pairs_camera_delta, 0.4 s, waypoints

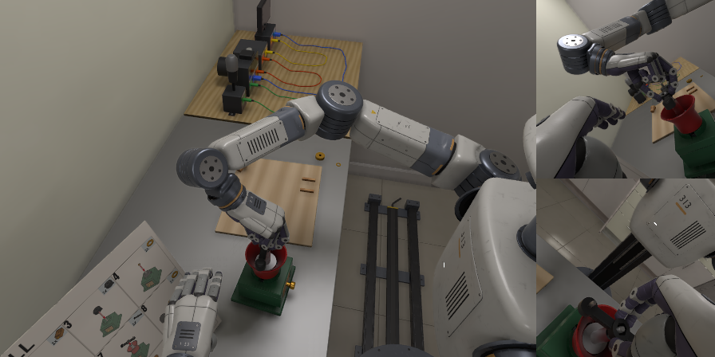R -6 127 778, 0 74 67, 99 10 -12, 19, tips 16 29 125, 23 63 125, 7 62 126, -10 43 56, -22 42 51. L -97 229 657, 4 15 99, -5 99 -15, 96, tips 15 12 123, 21 -106 124, 4 -106 125, -13 -107 122, -28 -104 102. Base. Camera 835, 0 -69 -72

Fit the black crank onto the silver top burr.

R: position x=+0 y=+5 z=+4 rotation rx=+0.0 ry=+0.0 rz=+0.1 grip=-15 thumb thumb_x=+2 thumb_y=+22 thumb_z=-7 index index_x=-2 index_y=-10 index_z=-3 middle middle_x=-1 middle_y=-12 middle_z=-5 ring ring_x=+0 ring_y=+0 ring_z=+0 little little_x=+1 little_y=+0 little_z=+0 | L: position x=+0 y=+0 z=-1 | base forward=+0 left=+0 turn_left=+0.0
